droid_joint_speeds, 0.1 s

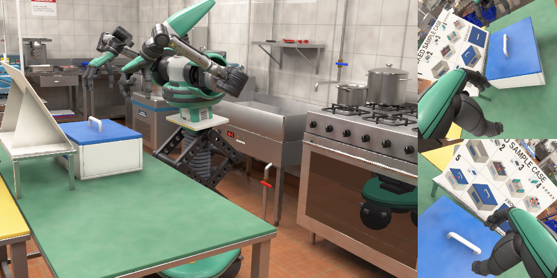R joints 119 8 -86 89 75 -90 78, 488 108 315, -1 0 -100, 100 5 -1, 70, tips 15 4 125, 24 89 126, 7 89 126, -10 40 66, -21 39 60. L joints 97 76 -60 82 115 -95 -47, 472 409 326, -1 1 -100, -50 87 1, 71, tips 15 -4 125, 23 -90 126, 6 -89 126, -10 -40 66, -21 -39 59. Torso joints 235. Base. Camera 1091 1772 548, -54 -81 -24, -83 55 3

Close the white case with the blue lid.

[0.00, 0.00, 0.00, 0.00, 0.00, 0.00, 0.00, 0.27, 0.000, 0.000, 0.000, 0.000, 0.000, 0.000, 0.000, 0.000, 0.000, 0.000, 0.000, 0.000, 0.000, 0.000, 0.000, 0.00, 0.00, 0.00, 0.00, 0.00, 0.00, 0.00, 0.26, 0.000, 0.000, 0.000, 0.000, 0.000, 0.000, 0.000, 0.000, 0.000, 0.000, 0.000, 0.000, 0.000, 0.000, 0.000, 0.000, 0.000, 0.000, 0.00]
